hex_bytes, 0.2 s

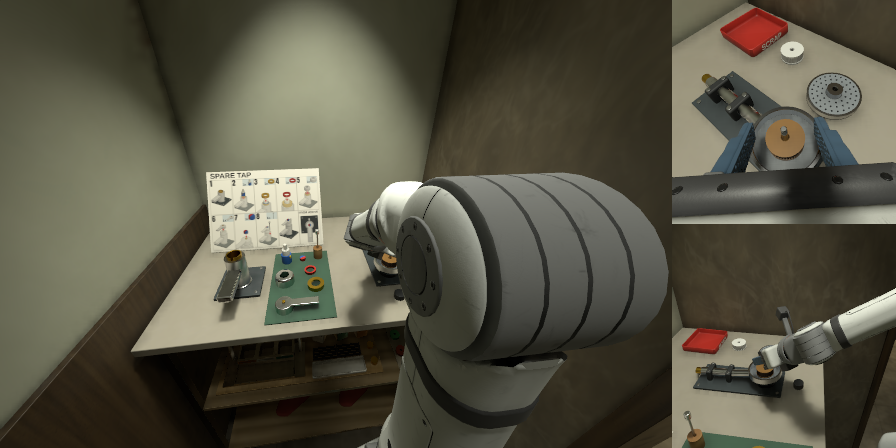R 165 406 568, 48 63 61, 79 0 -62, 62. Base. Camera 1369, 0 49 87, 100 0 0

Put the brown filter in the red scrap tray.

7AC7FE8948008008006FB800800800
